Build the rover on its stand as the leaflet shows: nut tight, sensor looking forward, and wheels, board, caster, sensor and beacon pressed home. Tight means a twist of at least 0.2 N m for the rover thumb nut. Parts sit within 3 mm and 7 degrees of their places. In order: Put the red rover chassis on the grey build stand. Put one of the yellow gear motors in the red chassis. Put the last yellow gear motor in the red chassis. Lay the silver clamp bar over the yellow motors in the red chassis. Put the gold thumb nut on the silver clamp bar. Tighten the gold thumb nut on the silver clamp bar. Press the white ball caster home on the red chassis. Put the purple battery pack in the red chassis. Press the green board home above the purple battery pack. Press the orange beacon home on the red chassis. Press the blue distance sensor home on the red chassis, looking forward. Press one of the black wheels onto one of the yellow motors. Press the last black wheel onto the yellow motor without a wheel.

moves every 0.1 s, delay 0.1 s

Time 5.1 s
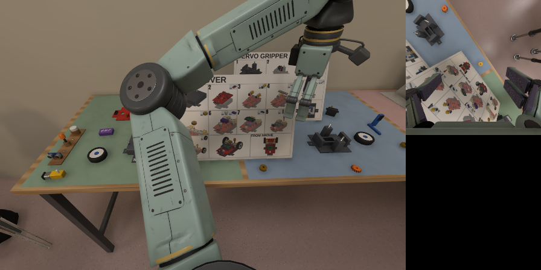C542 R559561348512599502445508417120e476543324 E517542

hold
E490501
E465504
E435508
E414511
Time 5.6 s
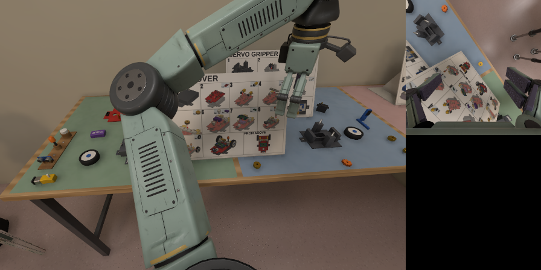C542 R546561355512599504455508411120e465543321 E510543

E414511
E437508
hold
hold
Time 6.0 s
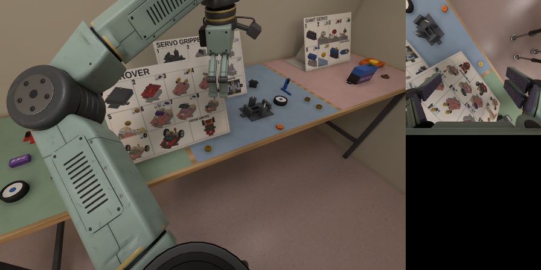C545 R506560363510599507483508402120e439542308 E493545

hold
hold
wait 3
R500497500e500497500
R500490500e500490500
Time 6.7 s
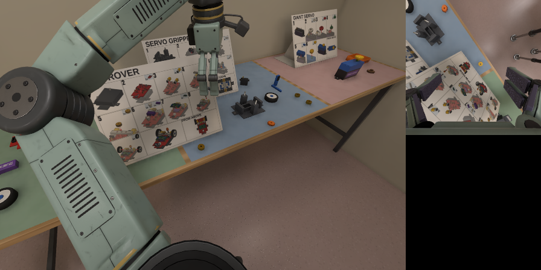C545 R504560364510599507485508402120e438542307 E492545

R500481500e500482500
R500476500e501477500
R500474500e502475500
R500477500e501478500
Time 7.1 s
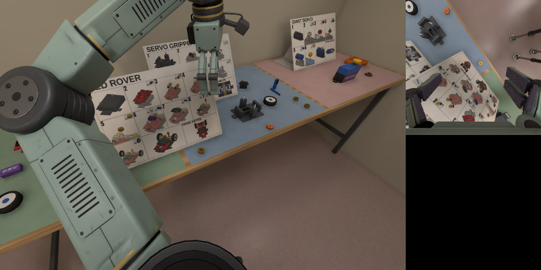C545 R504559364510599507485509402120e439540307 E492545

R500481500e499481500
R500487500e498485500
Re498493500
hold
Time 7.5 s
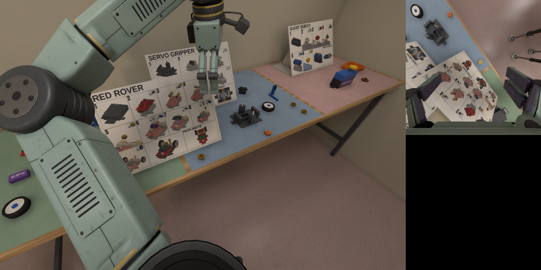C545 R504560364510599507485509402120e438542307 E492545

hold
hold
hold
R500500500
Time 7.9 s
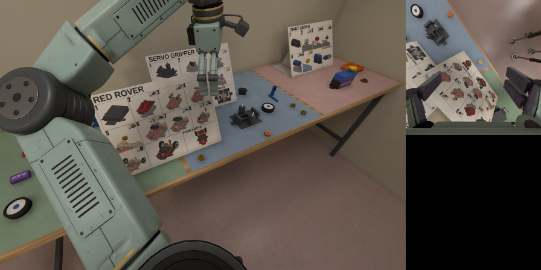C545 R504560364510599507485509402120e438542307 E492545

B500504502
B501509505
B501514509
B501519512
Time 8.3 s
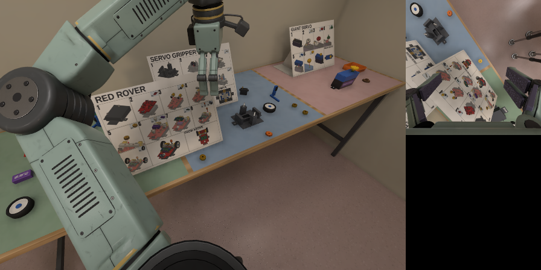C545 R504560364510599507485509402120e437542307 E492545

B501524514
B502528516
B502531519
B502535521
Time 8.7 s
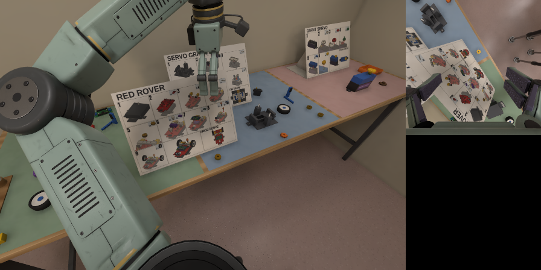C545 R504560364510599507485508402120e436542306 E492545

B501538523
B501540524
B502541524
B502543525
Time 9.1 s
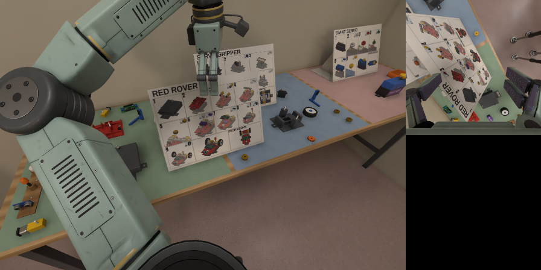C545 R504560364510599507485509401120e435542306 E492545

B502543526
B502543526
B502542525
B502541525
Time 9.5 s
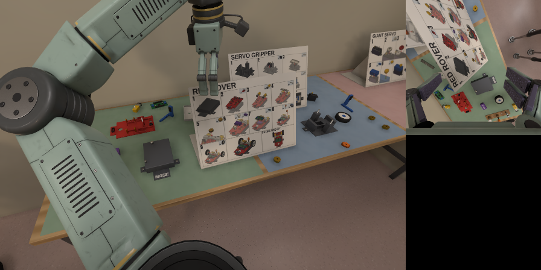C545 R504560364510599507485509401120e435542306 E492545

B502539524
B502537522
B502534520
B501530518
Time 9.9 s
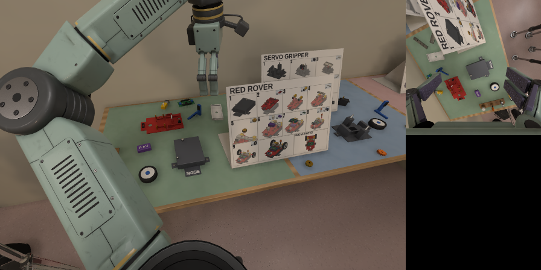C545 R504560364510599507485509402120e436542306 E492545

B501526516
B501521513
B501517510
B501512507
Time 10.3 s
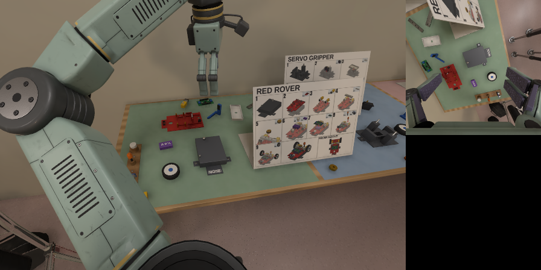C545 R504560364510599507485509402120e437542307 E492545

B501507504
hold
hold
hold
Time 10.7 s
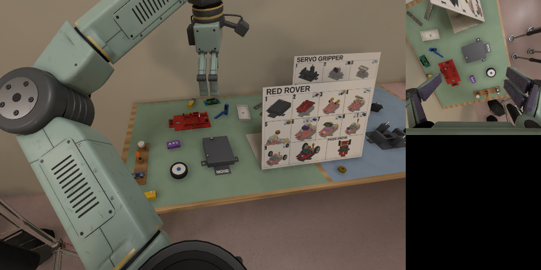C545 R504560364510599507485509402120e438542307 E492545

hold
R495500513511497500475
R491501527522495501500
R485504540528492503500
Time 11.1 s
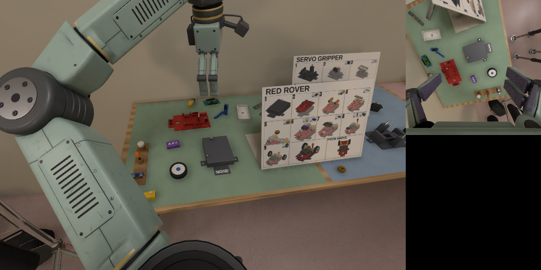C545 R503560367509598518488519403119e435543304 E492545

R481509549528490504500
R479516554520490502500
R478522556511491500500
R480530554503492497500
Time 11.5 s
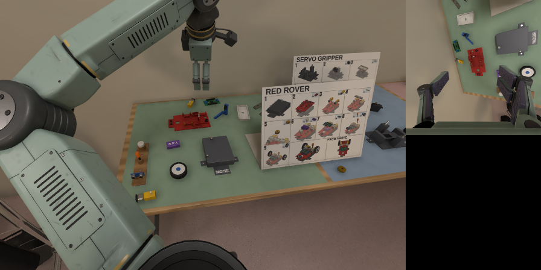C545 R495565388501587549499549413095e432547303 E492545

R482537549499493493500
R484543542491496486500
R487548536483499479500
R490553529478501475500
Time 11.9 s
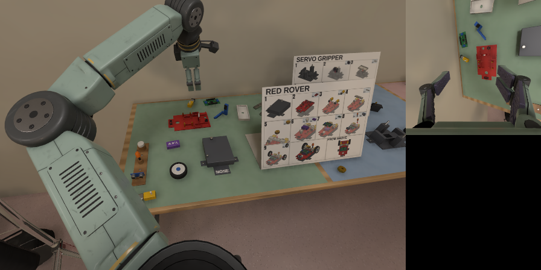C545 R487582408510591541512540409095e436559313 E492545

R493557523478503474500
R495560516483503478500
R497560511488502484500
R499551506493501490500
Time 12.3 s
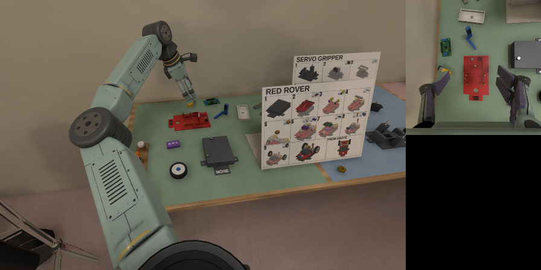C545 R484607417543589513517506402095e446576323 E492545

R500538503497500496500
R499519501
R499506500
R499500500500500500500
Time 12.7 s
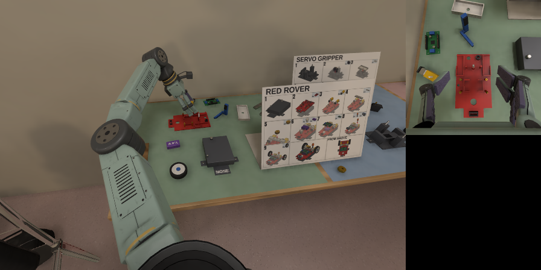C545 R484620418549587508517500401095e447582324 E492545

hold
hold
R500512500
R500525500
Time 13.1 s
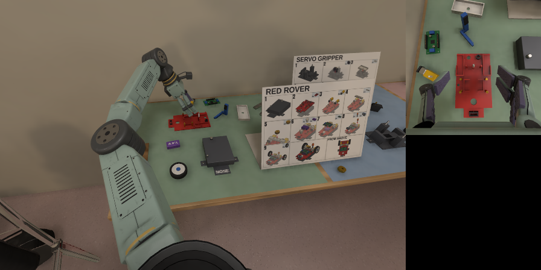C545 R484620418549587508517500401095e447583324 E492545

R500534499
R500531500
R499524500
R499515500
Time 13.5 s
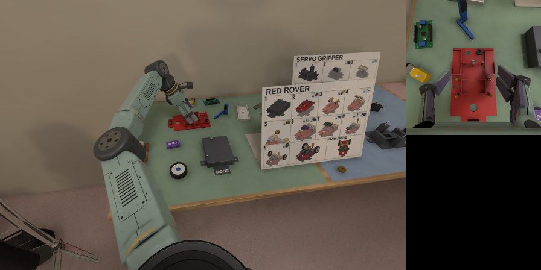C545 R484634418549587508517500401095e446589323 E492545

R500507500
R500502500
hold
R500500500501499500475
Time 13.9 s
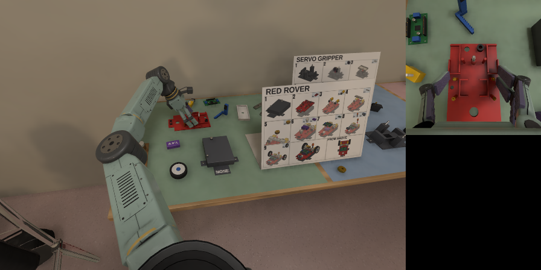C545 R484636418549587508517500401095e446590323 E492545

hold
R500500500500500500500
hold
hold
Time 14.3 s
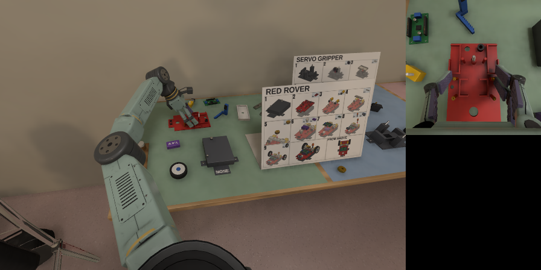C545 R484636418549587509517500401083e446591323 E492545

hold
hold
hold
R500498500
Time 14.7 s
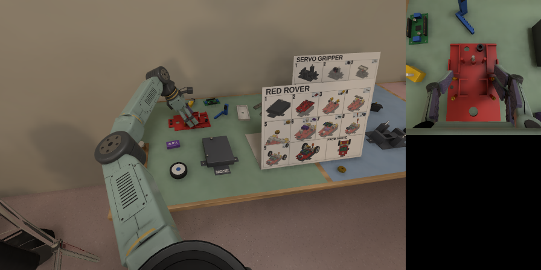C545 R484636418549587509517500401082e446590323 E492545

R500490500
R500480500
R500475500
R500477499
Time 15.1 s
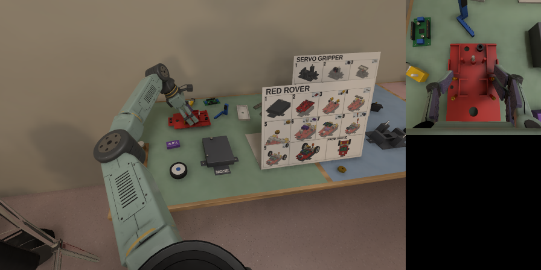C545 R484631418549587509517501401082e446587323 E492545

R500485500
hold
hold
hold
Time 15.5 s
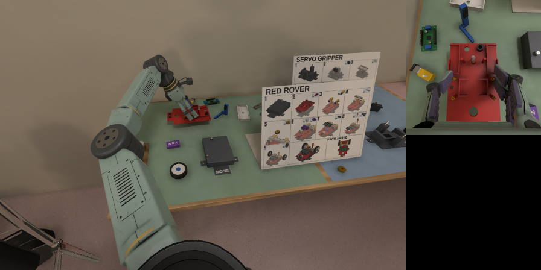C545 R484626418549587509517500401082e446585323 E492545

R500492498501499502500
R501483497502497504500
R503477493505493509500e482492487
R505476488509489513500
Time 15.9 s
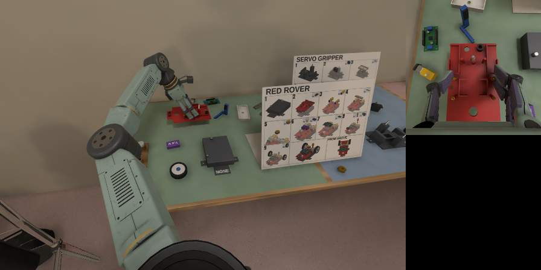C545 R484621417545589512520503402082e442583320 E492545

R507478483512485515500
R507481480513483515500
R510484477512481513500
R513486473511479509500
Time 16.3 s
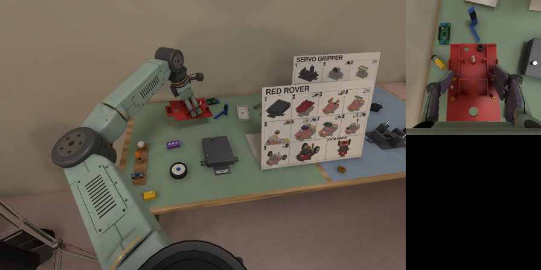C545 R487613409518591537539528412082e430575310 E492545

R516487465509477502500
R519488459506475496500
R521492454501473489500e494497492
R523495451498472484500e495504494
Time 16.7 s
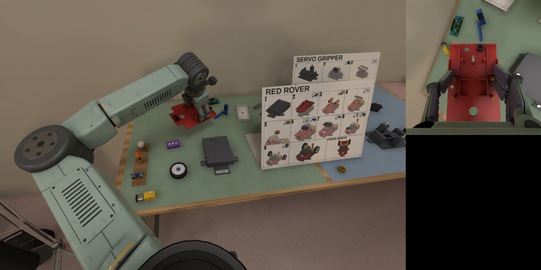C545 R494607394501586551567538436082e426570304 E492545

R524499450496472481500e495509495
R525503449495472481500e496510497
R524508450494472482500e498513500
R523513451494472483500e502512503
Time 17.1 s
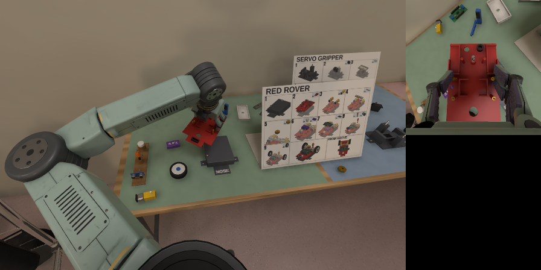C545 R505607372503587548594513469082e424574302 E492545

R521520455497473489500e507506509
R519526459501475495500e513504516
R514528471502482499500
R508527483502489500500
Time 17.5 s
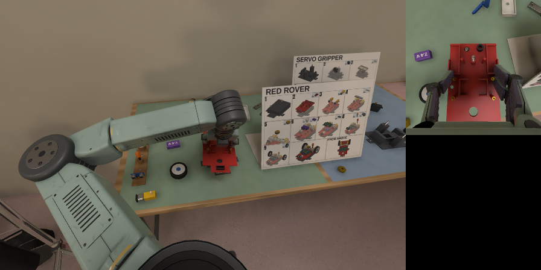C545 R513617354497587549600500506082e428576308 E492545

R502517494
R501506498500499500500
hold
hold
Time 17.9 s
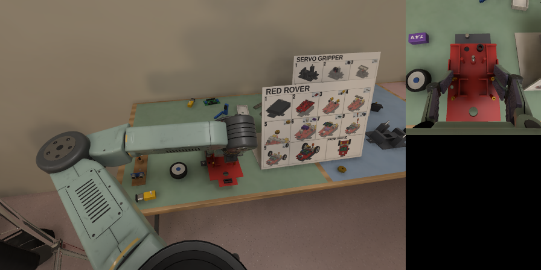C545 R515623351494587550599500513082e429578309 E492545

R498500511500499500500
R497501522
R497502528500499500500
R498502528500499500500
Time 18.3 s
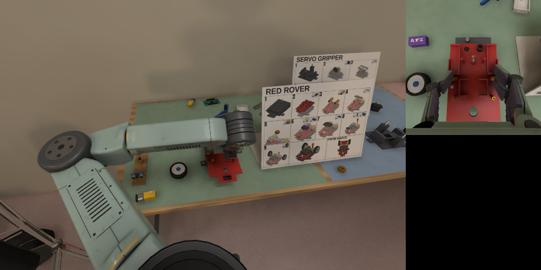C545 R514623357493587549599500514082e430578310 E492545

R498504519
R499506508
R500507502
R500507500
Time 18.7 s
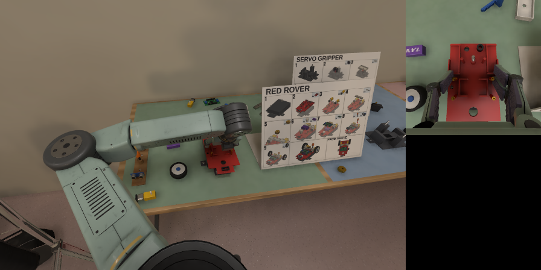C545 R513625364493587549599500515082e431579311 E492545

R500509500
R500510500
R500508500
hold
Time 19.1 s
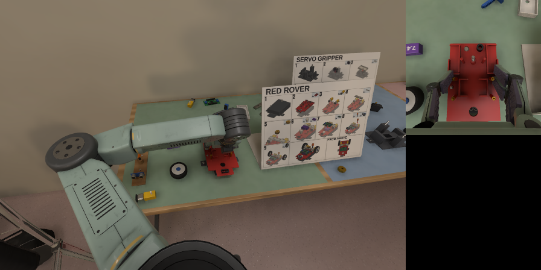C545 R513629364493587549599500515082e431581310 E492545

R500501500500499500500
hold
hold
R501502500500500500514
R501502500500500500513
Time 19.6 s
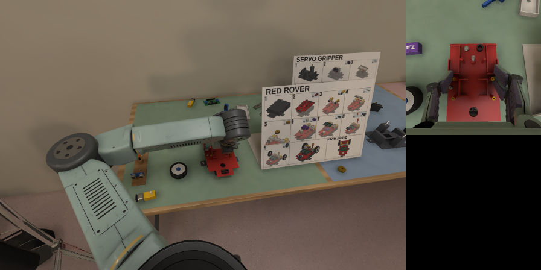C545 R513629364492587549599500515082e431581311 E492545

hold
hold
R499497500
R499488500
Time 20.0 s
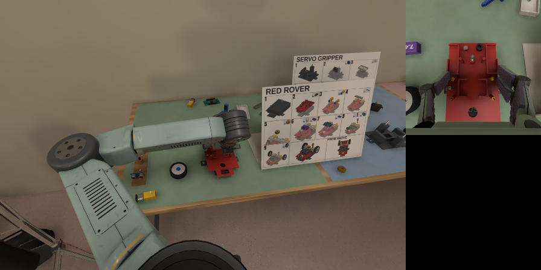C545 R513629364492587549599500515095e431581311 E492545

R500477500
R500462500
R500451500
R500444500
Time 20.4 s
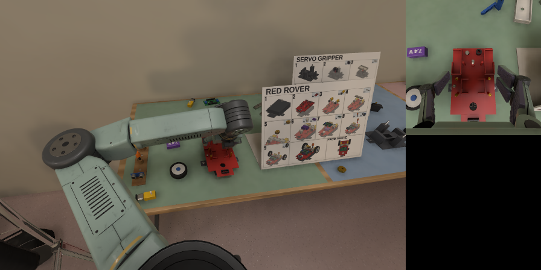C545 R513617364492587550599500515095e431573311 E492545

R500441500500500499500e503455494
R501440500e503454492
R501437500499500498500
R501438500498501497500
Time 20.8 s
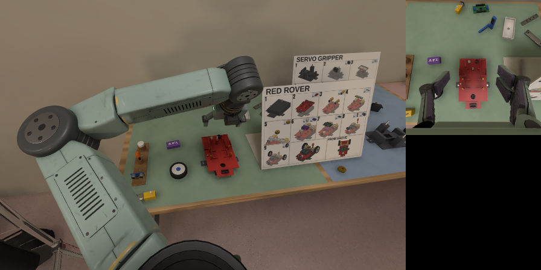C545 R513590364494587549599499515095e433556309 E492545

R500442501499501495500
R501451500498502492500
R501463500497503490500
R500481501
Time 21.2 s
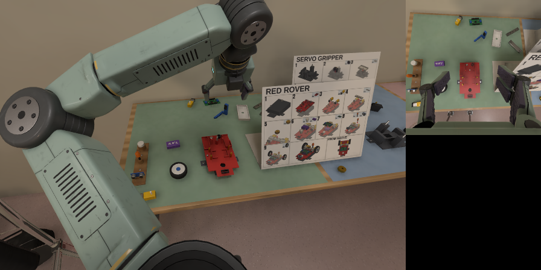C545 R514567364503588547599490512095e434550307 E492545

R499495501500500498500
hold
hold
hold
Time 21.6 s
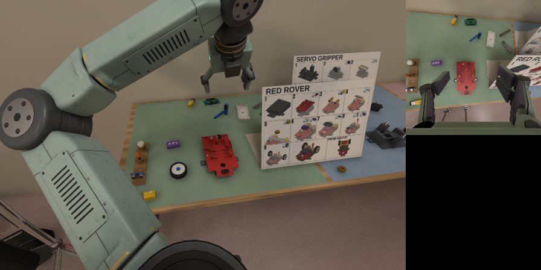C545 R514564364507588546598486512095e434550307 E492545

hold
R500501501
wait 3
B501498500
B504492500
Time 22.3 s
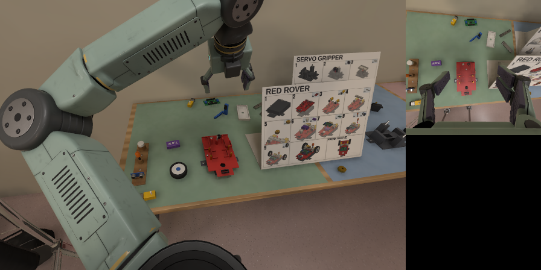C545 R514564364507588546598486512095e434550307 E492545

B507484500
R502501501 B511477499
B515470499
B517465499
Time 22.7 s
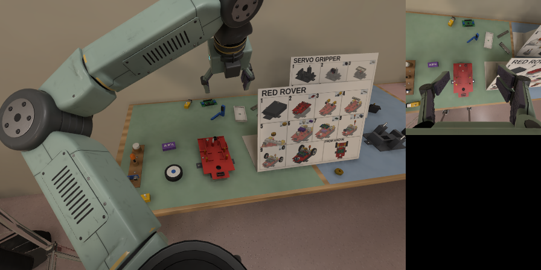C545 R514564364507588546598486512095e436550308 E492545

B518462500
B518463500
B517464500
B516467499
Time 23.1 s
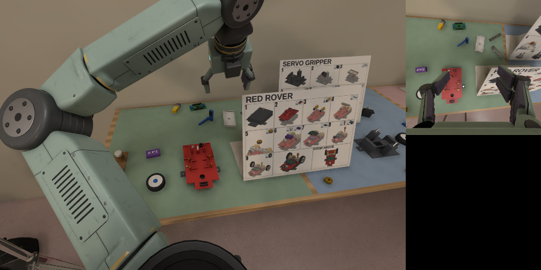C545 R514564364507588546598486512095e436550308 E492545

B514471499
B511477500
B507485500
B503494500
